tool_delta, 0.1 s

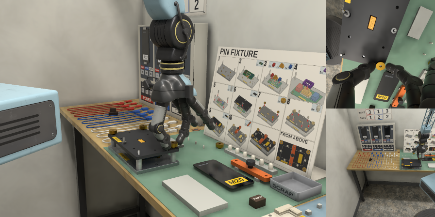R 26 278 806, 2 100 2, 72 -3 70, 25, tips 0 -25 175, 30 122 159, 0 23 178, -30 125 157. Base. Camera 350, 0 23 97, 100 0 0

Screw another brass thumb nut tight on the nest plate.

R501500501500500500498t500501500i500503497m500498500r500499501 B500500500
